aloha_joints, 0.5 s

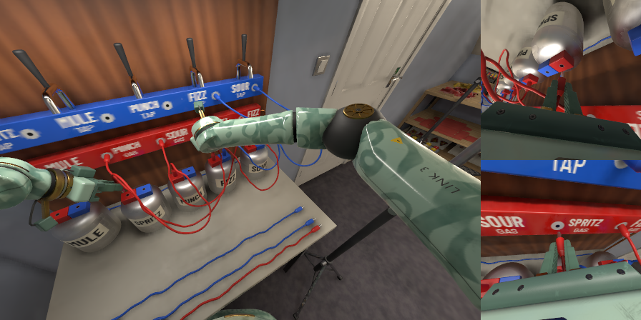R joints 97 -3 -106 74 57 -69 -98, 629 106 270, 80 19 -56, 44 -83 34, 14. L joints 108 93 -115 126 86 -50 28, 435 369 226, 56 -25 -79, 41 91 0, 14. Torso joints 374. Base. Camera 136 -1 615, 72 -1 -69, -2 -100 0
[1.882, 1.619, -2.014, 2.199, 1.498, -0.872, 0.482, 0.13, 1.701, -0.052, -1.850, 1.287, 0.995, -1.205, -1.717, 0.13, 0.374, 0.000, 0.000, 0.000]

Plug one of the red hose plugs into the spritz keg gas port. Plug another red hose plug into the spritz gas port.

[1.879, 1.613, -2.016, 2.197, 1.492, -0.868, 0.486, 0.00, 1.698, -0.051, -1.851, 1.283, 0.993, -1.200, -1.718, 0.00, 0.374, 0.000, 0.000, 0.000]
